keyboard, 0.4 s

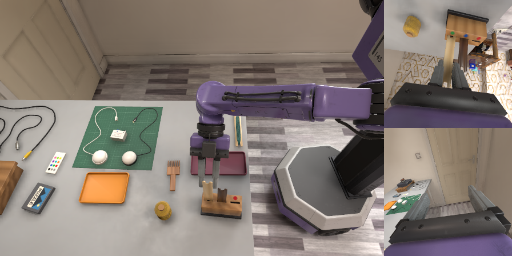R 181 435 1005, -99 7 11, 11 -1 99, 94. L -4 602 242, -9 70 -71, 99 0 -13, 24. Camera 765, -6 82 56, 100 8 0

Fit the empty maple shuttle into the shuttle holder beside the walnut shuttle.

L> f28 x24
